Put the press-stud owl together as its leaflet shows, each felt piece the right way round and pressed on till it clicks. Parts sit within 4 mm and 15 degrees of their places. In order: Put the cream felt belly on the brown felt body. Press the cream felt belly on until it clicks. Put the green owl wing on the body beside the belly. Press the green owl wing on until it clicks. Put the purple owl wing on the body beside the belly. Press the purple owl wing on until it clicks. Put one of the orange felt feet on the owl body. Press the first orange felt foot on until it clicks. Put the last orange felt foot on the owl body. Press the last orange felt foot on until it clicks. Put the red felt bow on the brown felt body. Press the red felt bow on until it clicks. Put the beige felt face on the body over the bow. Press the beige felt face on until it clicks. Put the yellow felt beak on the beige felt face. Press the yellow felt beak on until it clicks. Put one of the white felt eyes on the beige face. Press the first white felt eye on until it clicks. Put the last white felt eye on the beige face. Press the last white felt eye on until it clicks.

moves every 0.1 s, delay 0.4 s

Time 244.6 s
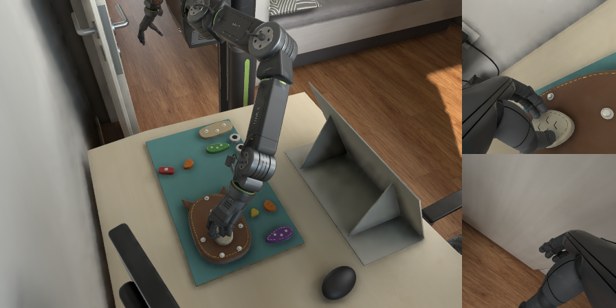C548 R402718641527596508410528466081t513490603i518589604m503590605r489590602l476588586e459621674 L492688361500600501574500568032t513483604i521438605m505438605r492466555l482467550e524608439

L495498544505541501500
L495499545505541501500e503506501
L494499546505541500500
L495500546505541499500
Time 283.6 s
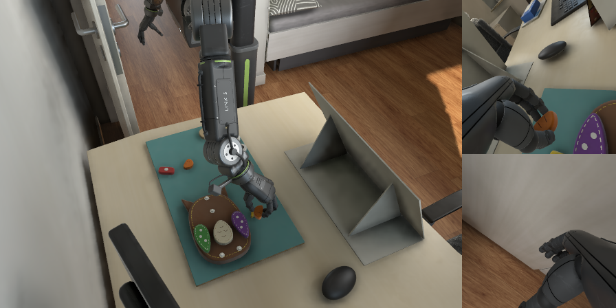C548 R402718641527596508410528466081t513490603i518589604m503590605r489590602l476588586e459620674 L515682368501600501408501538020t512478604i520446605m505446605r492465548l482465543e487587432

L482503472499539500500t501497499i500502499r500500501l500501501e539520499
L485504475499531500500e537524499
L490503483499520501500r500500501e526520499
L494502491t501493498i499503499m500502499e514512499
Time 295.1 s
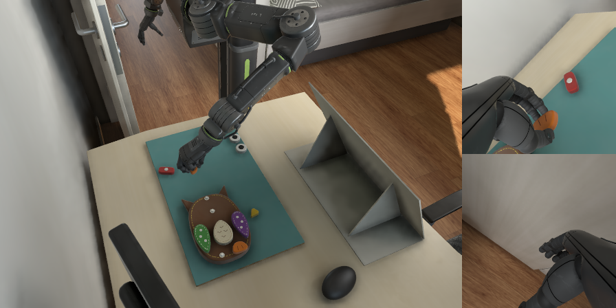C548 R402718641527596508410528466081t513490603i518589604m503590605r489590602l476588586e459620674 L472684406501600500593499536018t513476604i520446605m505445605r492465548l482466543e542609457

L513497456499461501500t500492498
L514498455499461501500t500493498i500503499m500504498
L516498453499460500500t500494499m500503499
L517499452498460500500t500494499i500502500
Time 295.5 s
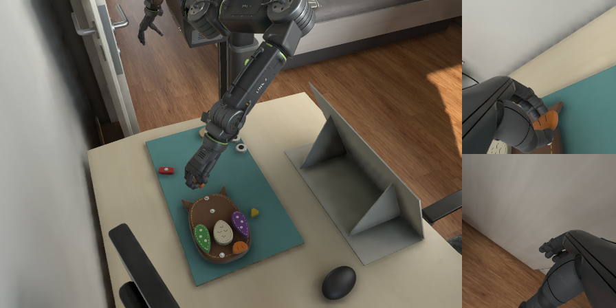C548 R402718641527596508410528466081t513490603i518589604m503590605r489590602l476588586e459620674 L477682391501600501569499573018t512476604i519446605m505445605r492464547l482465543e534595453

L516499452498460500500t500493498r500500501
L516500452498460499500
L516501452499460499500t500494499
L517503451499461499500t500495499m500503499l501500501
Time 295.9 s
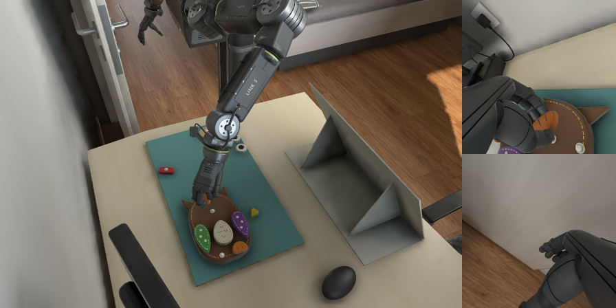C548 R402718641527596508410528466081t513490603i518589604m503590605r489590602l476588586e459620674 L481681378500600501533499594019t512477604i520446605m505445605r492464547l482465543e528594447

L517504452499463499500r500501501
L515504455499468499500t501496499i499502499
L513504462499476499500i499501499r500501501l500501501
L509504474499485499500t501496499m500502499r500500501
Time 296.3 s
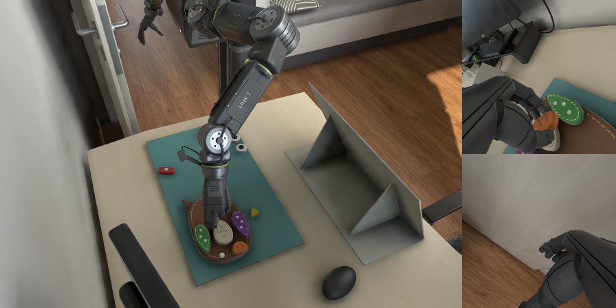C548 R402718641527596508410528466081t513490603i518589604m503590605r489590602l476588586e459620674 L487682362499600501490499600020t512477604i520445606m505444605r492464548l482465543e524601441

Lt500493499i500502500m500503499
Lt500488497i500505499m500505498
L501500499500499500500t501487497i500506499m499506498r500499499l500499499
Lt501488497r500499498
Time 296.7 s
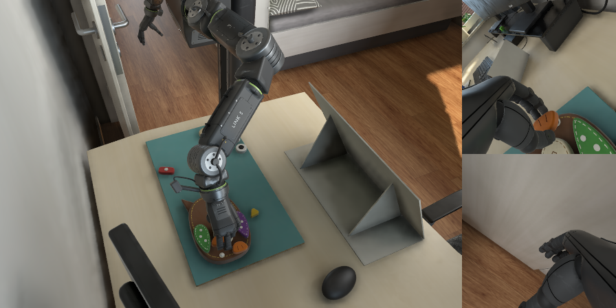C548 R402718641527596508410528466081t513490603i518589604m503590605r489590602l476588586e459620674 L491682349499600500460500592021t513478604i520445605m506444605r492465549l482466544e515610433

L500499501500500500500t501491498i499505499
L500501501t500493498i499504499m500505498l500499499
L501509500t500495499i499503499m500504499
L501517500t500496499i500502499m500503499
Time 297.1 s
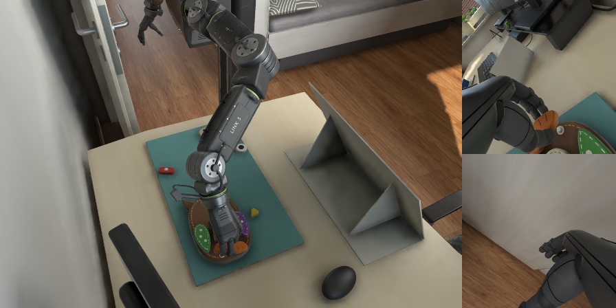C548 R402718641527596508410528466081t513490603i518589604m503590605r489590602l476588586e459620674 L492683346500600500454500589019t513477604i520445605m505444605r492464549l482466544e513614431

L501521500500499499500m500502499r500501501l501501501
L501520500
L500515501t500493498m500503499
L500509500499500500500t500490497i499504499m500505498
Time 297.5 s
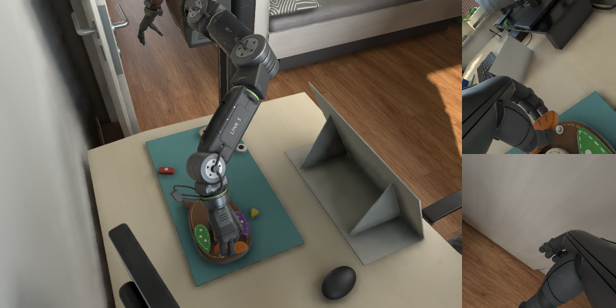C548 R402718641527596508410528466081t513490603i518589604m503590605r489590602l476588586e459620674 L492685346500600500455500589019t513477604i519445605m505445605r492464548l481465543e512614431

Lt501487497i499506499m500506498r500499499l500500499
Lt501486497m500507498l500499499
L500500501500500500500t501486496
Lr499500499
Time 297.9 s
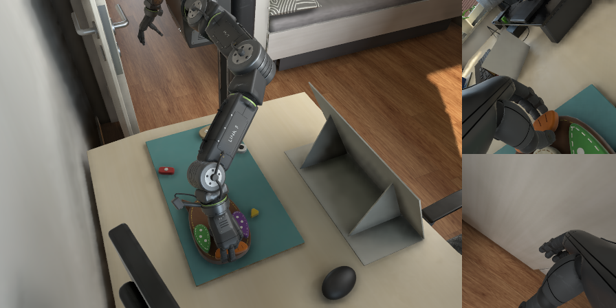C548 R402718641527596508410528466081t513490603i518589604m503590605r489590602l476588586e459620674 L493691346501600500454500589022t513478604i520445605m505444605r492465549l482466544e510616430

Lt501488497m500507498
Lt501489497i499506498
Lm500506498
hold
L500500501t501487497m499507498
Lt501486496
Lt501485496i499507498m499507497
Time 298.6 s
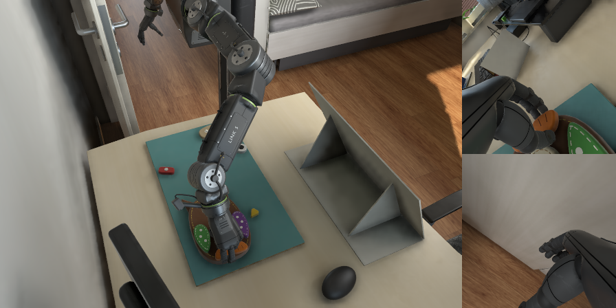C548 R402718641527596508410528466081t513490603i518589604m503590605r489590602l476588586e459620674 L493692346500600500454501589022t513479604i520444605m506443606r491464547l482465543e510617430

hold
Lm500508497
hold
hold
L501499501t500493499i500504499m500504499
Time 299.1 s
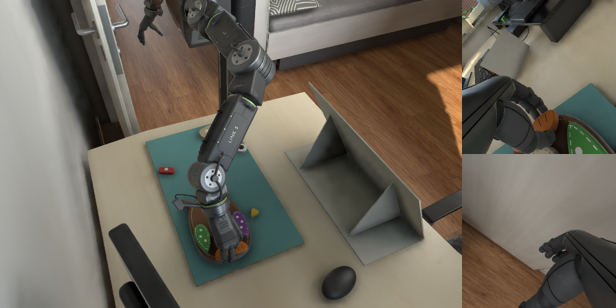C548 R402718641527596508410528466081t513490603i518589604m503590605r489590602l476588586e459620674 L493692346500600500454501589022t513478604i520444605m505443605r491464547l482465543e510617430

Lt499500500i500500501m499500500
Lt500501500i500499500m500499500
Lt500501500i500498500m500498500
L500500500t500502500m500498500
L500499500t500503500i500497500m500497500
L500495500t500506500i500494500m500495500r500500501l500501502
L500489500t500504500r501503503
L500485500t500503500r500502505l501502505
L500484500t499502500r500501503l500500503
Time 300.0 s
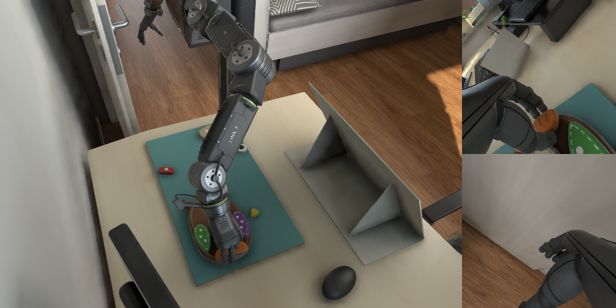C548 R402718641527596508410528466081t513490603i518589604m503590605r489590602l476588586e459620674 L493692346500600500454501589027t513480605i520442606m505441606r491464547l482465543e510617430

L500488501r500500502l500500503
L500493501r500500502
hold
Lr500500502l500500501
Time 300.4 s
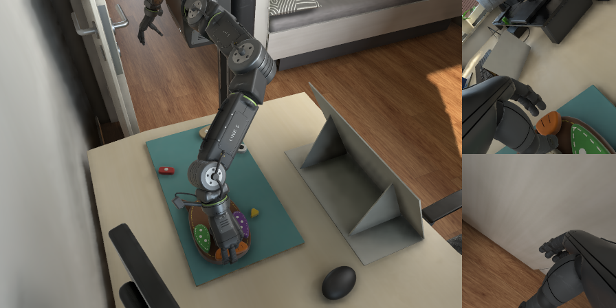C548 R402718641527596508410528466081t513490603i518589604m503590605r489590602l476588586e459620674 L493690346500600500454501589036t513485605i520436606m505437606r492466549l482466545e511616430

Lr500500502
hold
Lt500497500i500504500m500503500l501501501
L500500500t500491500i500509500m500509500
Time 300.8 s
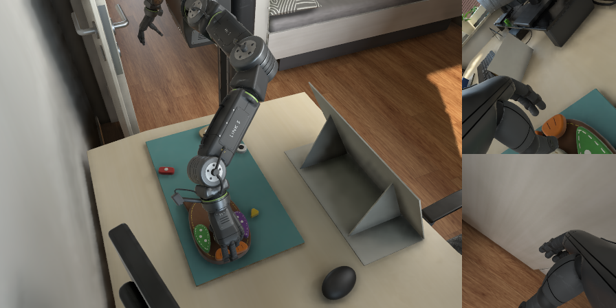C548 R402718641527596508410528466081t513490603i518589604m503590605r489590602l476588586e459620674 L493687346500600500454501589037t513486605i520436606m505436606r492466553l482466548e512615431

L499501500t500488500i500513500m500513500
L499502500t500488500m500511500
L498503500t500496500i500507500
L498503501t500496500
L499503501t500497499i500504499m500503499
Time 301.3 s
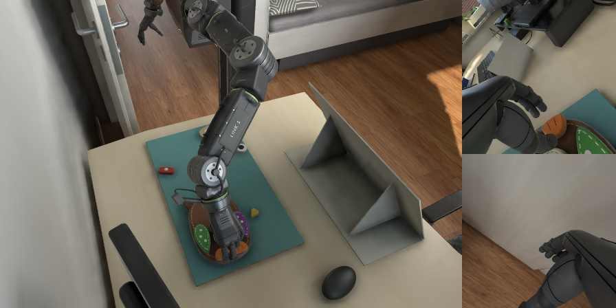C548 R402718641527596508410528466081t513490603i518589604m503590605r489590602l476588586e459620674 L493686346500600500454501589027t513481605i520442606m505442606r492467555l482467550e512615431

L499507501t501492497i499505498m500505498r500499498l500500499
L500510500t500498500i500500499m500500499r500499500l500500501
L500513500m500498501r500500501l500500501
L500513500i500497501
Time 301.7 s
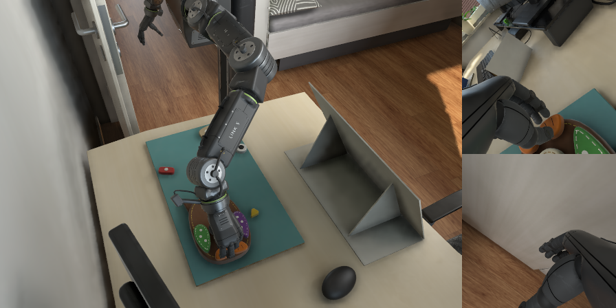C548 R402718641527596508410528466081t513490603i518589604m503590605r489590602l476588586e459620674 L493688346500600500454501589010t513473605i520450606m505450606r492467555l482467550e511615431

L500513501t499500500i500500501m500501500l500500499
L500513500501500500500t500496499i500503500m500503499r500500498l500500498
Lt500494498i499504499m500504499l501500498
Lt500496499i499502499m500502499r500500497l501500498
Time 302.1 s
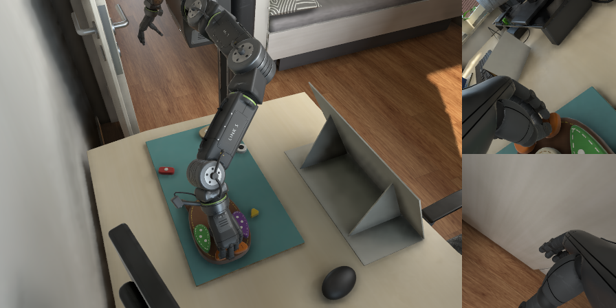C548 R402718642527596508410528466081t513490603i518589604m503590605r489590602l476588586e459620674 L492689346500600499454501589003t513468604i520452604m505452605r492466555l482467551e511616430

Lt499500500m500499500l501500498
Lt499507502i500497501m500496501r500500502l500500501
L500509501t499512503i501494502m500492502r500500502
L500498501t499520503i501487502m500486502
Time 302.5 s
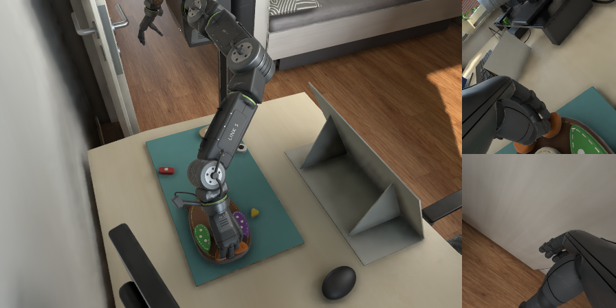C548 R402718642527596508410528466081t513490603i518589604m503590605r489590602l476588586e459620674 L493690345500600498454501589000t514464603i520454604m505455604r492466554l482467549e510617430

L498485503502501500500t499528501i501479501m500479501r500500501l500500501
L489480517501505500500t499535499i501472499m500474499
L479478535500510500500t500523499i499480499m500481499
L471483551500515500500t500508500i499492500m500493500
L467489558500518500500t500498501i500500501e525473519
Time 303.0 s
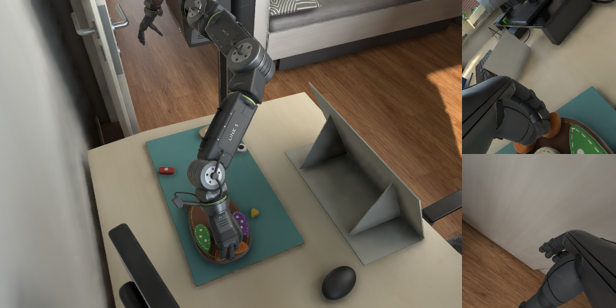C548 R402718642527596508410528466081t513490603i518589604m503590605r489590602l476588586e459621674 L492690346500600499454501589005t513467603i520451604m505449604r492466555l482467549e510616430

L465495560501519500500t500495501i500503501m500503501
L465498560501519501500
L465500561501519501500
L464501561501519501500
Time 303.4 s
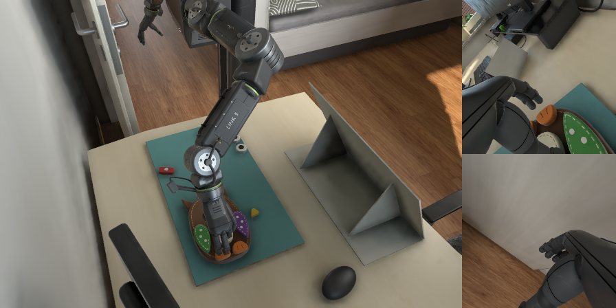C548 R402718641527596508410528466081t513490603i518589604m503590605r489590602l476588586e459620674 L487684354500600499461501592063t513499604i520424605m505424604r492467556l482467550e516609434

L464502561501519500500
L464504561501519500500
L464505561501519500500
L464506561501518501500
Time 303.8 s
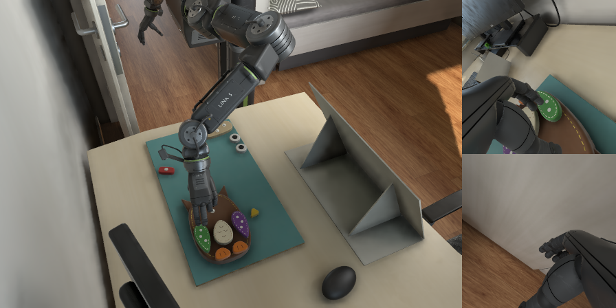C548 R402718641527596508410528466081t513490603i518589604m503590605r489590602l476588586e459620674 L478683370500600499479501598056t513495605i520427606m505427605r492467556l482467550e522602439

L464508561501518501500
L464509560501516501500
L468510554501514500500
L473510545501510500500
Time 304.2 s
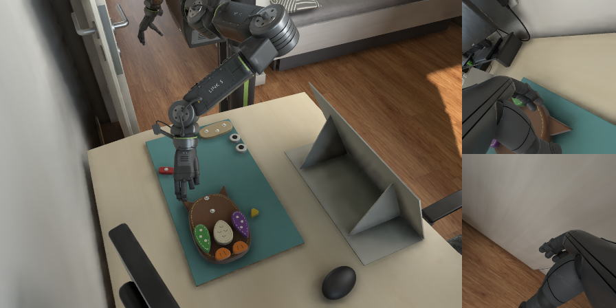C548 R402718641527596508410528466081t513490603i518589604m503590605r489590602l476588586e459620674 L465684391501600499502501600055t513494605i520427606m505427605r492467556l482467550e524600441

L482507530
hold
hold
hold
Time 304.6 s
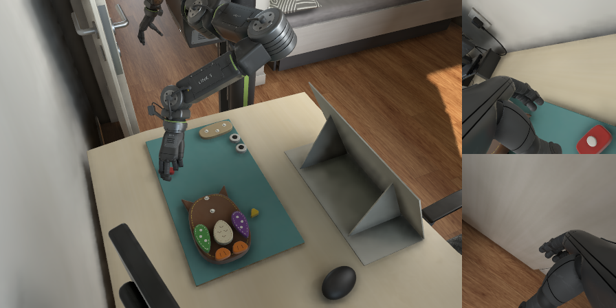C548 R402718641527596508410528466081t513490603i518589604m503590605r489590602l476588586e459620674 L454687409500600499519501598055t513494605i520427606m505427605r492467556l482467550e522602439

hold
hold
L500512500t500499500i500502500m500503500
L500523500t500493500i500507500m500508500
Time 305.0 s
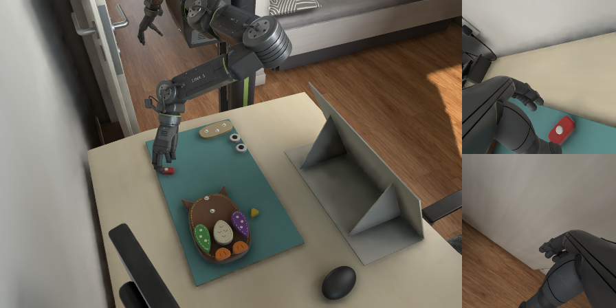C548 R402718641527596508410528466081t513490603i518589604m503590605r489590602l476588586e459620674 L449689417500600500524500597055t513494605i520427606m505427605r492467556l482467550e520605437

L500528500t500490500i500511500m500512500
L500526500t500490500i500511500m500512500
L500518500t500490500i500512500m500512500
L500512501t500490500i500506500m500506500
Lt500496500i500506500m500505500
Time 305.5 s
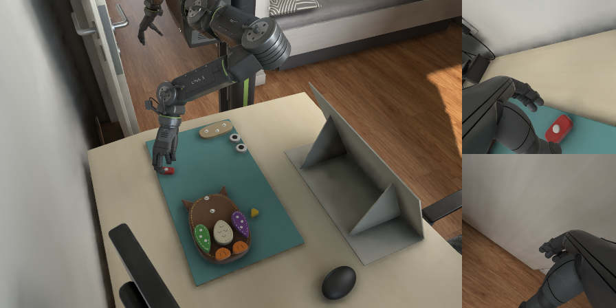C548 R402718641527596508410528466081t513490603i518589604m503590605r489590602l476588586e459620674 L449691417500600500524500597051t513493605i520429606m505430605r492467556l482467550e519607436

Lt500495500
L500501500t500496499i500504499m500503499
Lt501490497i499505498m500504498r500500498l500500498
Lt501488496i499506498m500506497
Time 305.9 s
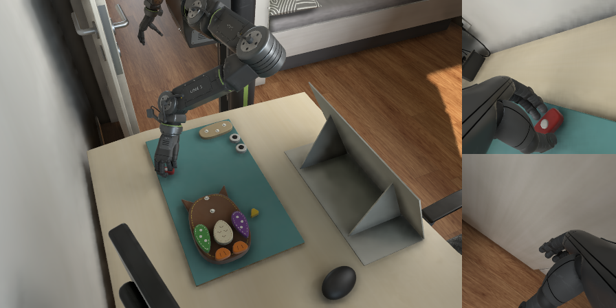C548 R402718641527596508410528466081t513490603i518589604m503590605r489590602l476588586e459620674 L449698417500600500524500597024t513480605i520443606m505444606r492467556l482467550e516610434

Lm500505498r500500497l501500498
Lt501489497i499506498m500505498l501499498
Lt501488497i499507498m500506498r500500498
L500498500t501489497r500500498l500500498
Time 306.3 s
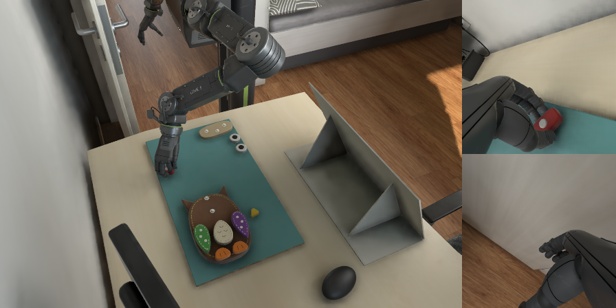C548 R402718641527596508410528466081t513490603i518589604m503590605r489590602l476588586e459620674 L449699417500600500524500597020t513478605i520445605m505446605r492467555l482467550e516610433

L500489500r500500498l500500498
L502477499t501489497r500500498
L510465491500496500500
L521458481500491500500i500506499r500500498l500500498e523474521
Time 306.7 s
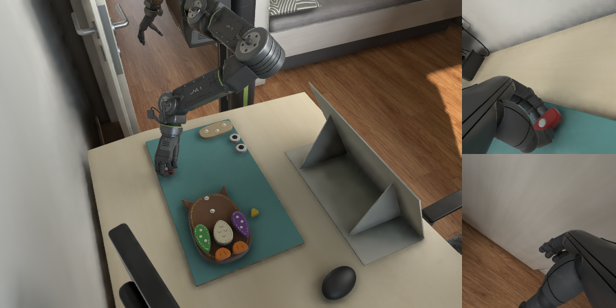C548 R402718641527596508410528466081t513490603i518589604m503590605r489590602l476588586e459620674 L449699417500600500524500597017t513476604i519446605m505447605r492467552l483467547e516610433

L531462471500486500500e526474524
L539470465500482500500
L543481461500480500500
L545488458500479500500t501490498r500499499l500499500
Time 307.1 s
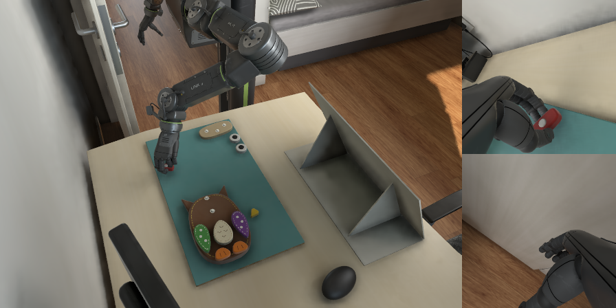C548 R402718641527596508410528466081t513490603i518589604m503590605r489590602l476588586e459620674 L450694416500600500523500597016t513476604i519447605m506448604r492467550l482466545e518607435

L546495457500479500500t501492498i499504499m499504499
L547499457499480500500
L542502462499483500500t502494498m500503499r499499500l500499499
L536503468499487499500t501495499i500503499m500502499l500499500
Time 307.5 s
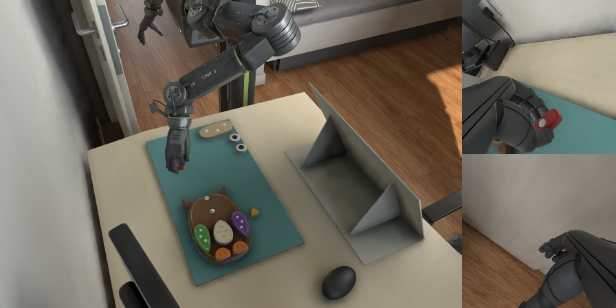C548 R402718641527596508410528466081t513490603i518589604m503590605r489590602l476588586e459620674 L461683406500600500506500600016t512476604i520447605m506448604r492467548l482467543e525599443

L523503479499492499500t501496499l500500501
L513502489r500499501
Lt501494499m500502500
L501500499500499500500t501493498
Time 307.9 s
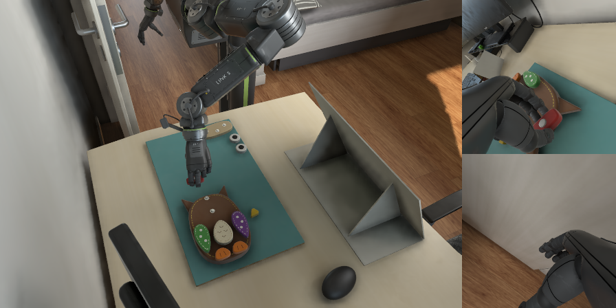C548 R402718641527596508410528466081t513490603i518589604m503590605r489590602l476588586e459620674 L475682393499600500484500599016t512476604i520447605m505448605r492466548l482465543e528597446

Lt501492498m500503499
Lt501493499r500500499
L500500500t501494499
L500501500
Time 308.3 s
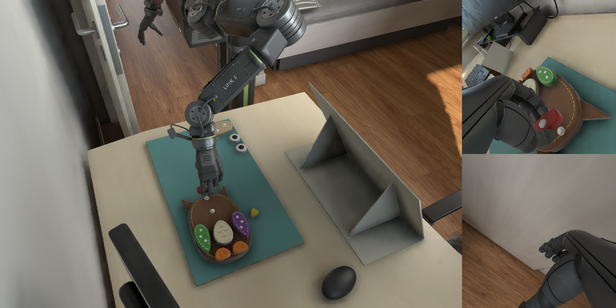C548 R402718641527596508410528466081t513490603i518589604m503590605r489590602l476588586e459620674 L481683388500600500478500597017t513477604i520447605m505448605r491465549l482465544e528596446

L500510500500498500500m500502499
L500518500500497500500t501494499r500500501
L500522499500496500500t501495499
L500521499t501494499
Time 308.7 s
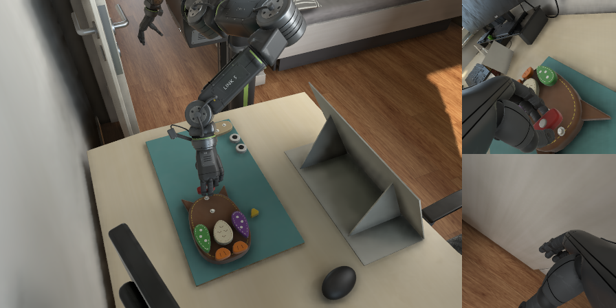C548 R402718641527596508410528466081t513490603i518589604m503590605r489590602l476588586e459620674 L481683388500600500477500597017t513477604i520446605m505448605r491465548l482465544e528596446

L499515500
L500510501
L500505501t501494498i499503499l501500501
L500502500
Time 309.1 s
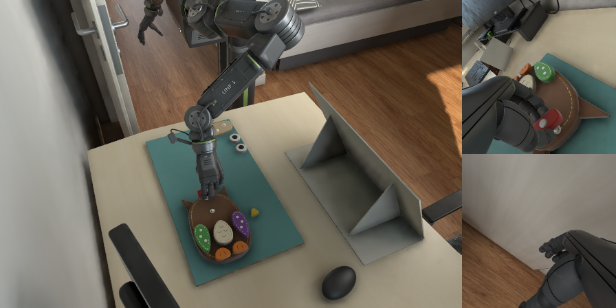C548 R402718641527596508410528466081t513490603i518589604m503590605r489590602l476588586e459620674 L481687388500600500475500597018t513477604i520446605m505447605r492465549l482465544e527599444

Lr500500501
Lt501489498i499505499m500504499
Lt501485496i499507498m500506498r500500499l500500499
hold
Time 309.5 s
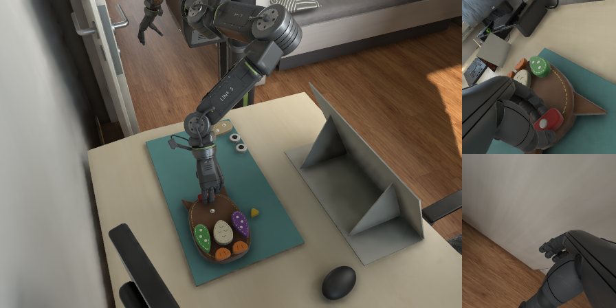C548 R402718641527596508410528466081t513490603i518589604m503590605r489590602l476588586e459620674 L481692387500600500473500596020t513478605i520446605m505447605r492465549l482465544e525601442

Lt501489497i499505498m499505498
Lt500496500i500502500m500502500r500500501
L500499500t500501500i500499500m500499500l500500501
Lt500502500i500499500
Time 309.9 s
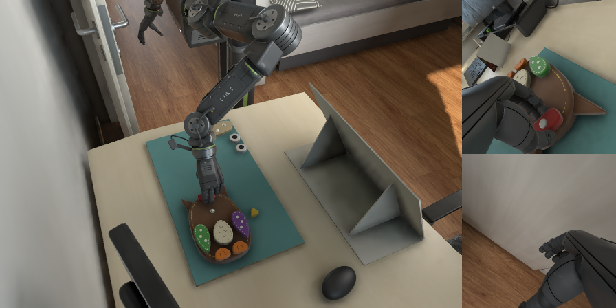C548 R402718641527596508410528466081t513490603i518589604m503590605r489590602l476588586e459620674 L481692387500600500473500596019t513478604i520446605m506447605r492465549l482465545e525601442

L500500500t500502500i500498500m500498500
Lt500502500i500497500m500497500
Lt500505500i500494500m500493500r500500501l500500501
L500495501t500505500i500493500m500492500r500500502
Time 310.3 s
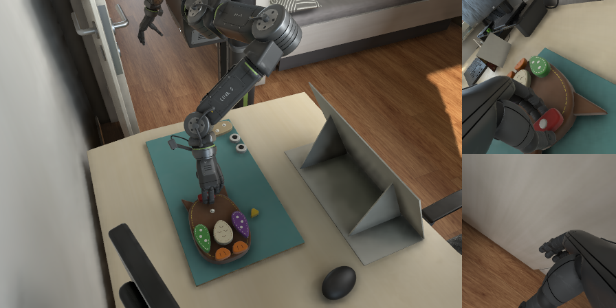C548 R402718641527596508410528466081t513490603i518589604m503590605r489590602l476588586e459620674 L481692387500600500473500596022t513480605i520445605m506446606r492465550l482465545e525601442

L500490501l500500501
L500485500t500501500l501502503
L499484500r500500502
L499488500
Ll500500502
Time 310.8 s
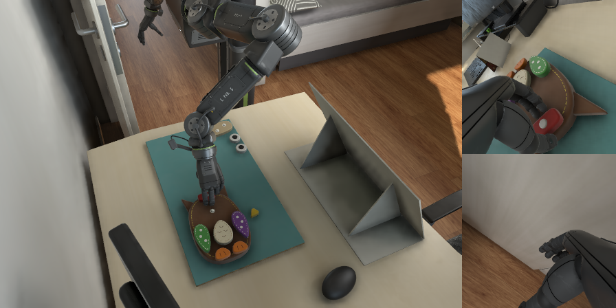C548 R402718641527596508410528466081t513490603i518589604m503590605r489590602l476588586e459620674 L481691387500600500473500596033t513484605i520439605m506439605r492465551l482465546e525601442

Lr500500501
hold
hold
L500501501t500494500i500506500m500506500r500501502
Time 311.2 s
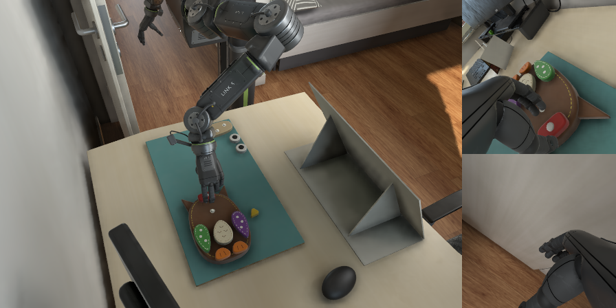C548 R402718641527596508410528466081t513490603i518589604m503590605r489590602l476588586e459620674 L481687387500600500473500596037t513485605i520436605m506436606r492465553l482467548e526599444

L500502501t500488500i500512500m500512500
L500503501t500488500i500512500m500513500r500501501
L500503501500500499500t500497499i500502499m500502499
L500503501t501493498i499504499m499504498r500500499l500500499
L500504501t500496500i500504500m500503500r500501500l501500500
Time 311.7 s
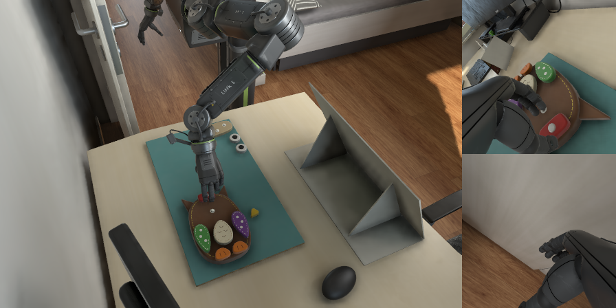C548 R402718641527596508410528466081t513490603i518589604m503590605r489590602l476588586e459620674 L481686387500600500473500596034t513484605i520437605m506437606r492465554l482467550e526598444

L500507501t500498500i500503500
L500511501t499499501i500502501r500500501l500500501
L500514501t500497499i500502499m500502499r500499500l499500500
L499515501t500499500i500501500m499500500
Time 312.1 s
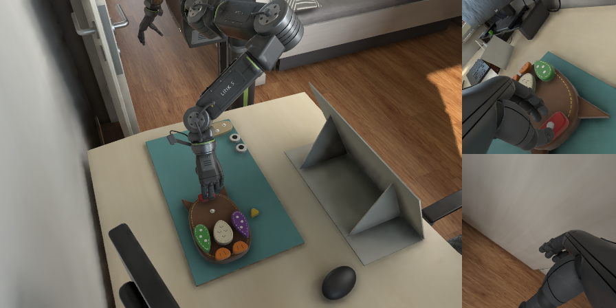C548 R402718641527596508410528466081t513490603i518589604m503590605r489590602l476588586e459620674 L481687388500600500473500596016t513475604i520447605m506447605r492466555l482467550e526599443

Lt500497499i500502499m500501499
L499514500t501492498i499504499m500503499r500500498l501500499
Lt501488496i499507498m500505498l501499498
Lt501488496r500500498
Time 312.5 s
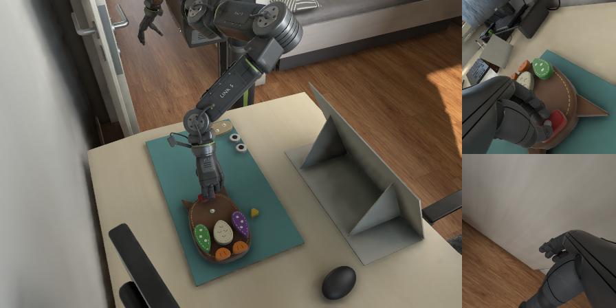C548 R402718641527596508410528466081t513490603i518589604m503590605r489590602l476588586e459620674 L481689388501600499473501596008t513472604i520451605m506451605r492466556l482467550e526600443

Lr500500498l501500498
Lr500500498l500500498
L501510497t502491498i500501500
L502498497t502503502i501490504m500490503
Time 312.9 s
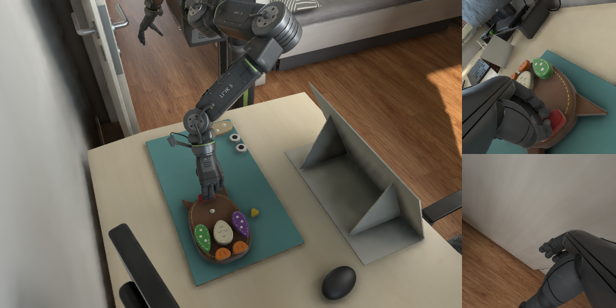C548 R402718642527596508410528466081t513490603i518589604m503590605r489590602l476588586e459620674 L481690388500600498473502596006t512470604i520450605m505453604r492466554l482467549e525600442

L502485499500502500500t501525504i502473505m500472505r500500502l500500501
L502480509500513500500t501536502i503464503m500461502r500501503l500501503
L501480523500526500500t500536499i501463499
L502484533500538500500i499479497m500481497r500500502e521475532
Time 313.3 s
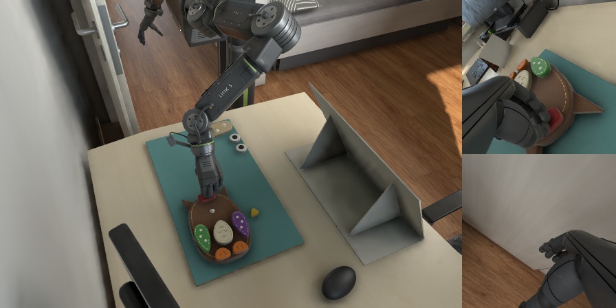C548 R402718642527596508410528466081t513490603i518589604m503590605r489590602l476588586e459621674 L481690389500600499473501596000t511467603i519457603m505456603r492466552l482466547e525600442

L502490537500544500500l500500501
L503495538500546500500
L503498538500547500500m500499500
L503499538501548501500
